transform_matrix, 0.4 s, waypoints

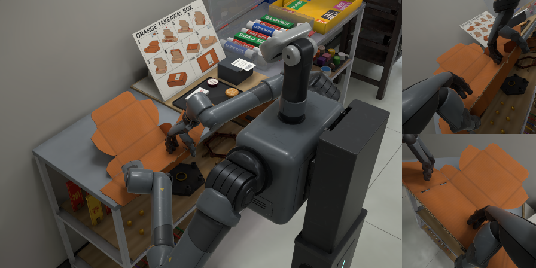R 501 -88 828, -22 2 -98, 96 17 -21, 75, tips 17 1 123, 28 92 124, 6 92 124, -17 92 121. L 508 121 837, 17 -20 -96, -85 46 -25, 50, tips 17 -13 124, 27 -80 125, 6 -80 124, -16 -80 121. Base. Camera -379 865 2002, 49 -59 -65, -78 -62 -2
right matrix: -0.158 0.963 -0.216 0.501 0.986 0.166 0.022 -0.088 0.057 -0.210 -0.976 0.828; gripper: 0.075; thumb: 0.017 0.001 0.123; index: 0.028 0.092 0.124; middle: 0.006 0.092 0.124; ring: -0.017 0.092 0.121
left matrix: -0.494 -0.852 0.174 0.508 -0.865 0.461 -0.200 0.121 0.090 -0.249 -0.964 0.837; gripper: 0.050; thumb: 0.017 -0.013 0.124; index: 0.027 -0.080 0.125; middle: 0.006 -0.080 0.124; ring: -0.016 -0.080 0.121
base: 0.000 0.000 0.000

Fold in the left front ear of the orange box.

right matrix: -0.157 0.955 -0.252 0.501 0.985 0.168 0.023 -0.090 0.065 -0.245 -0.967 0.816; gripper: 0.086; thumb: 0.017 0.002 0.124; index: 0.028 0.093 0.124; middle: 0.006 0.114 0.123; ring: -0.017 0.093 0.121
left matrix: -0.380 -0.906 0.188 0.544 -0.918 0.345 -0.195 0.096 0.112 -0.247 -0.963 0.844; thumb: 0.017 -0.014 0.124; index: 0.026 -0.080 0.124; middle: 0.006 -0.081 0.125
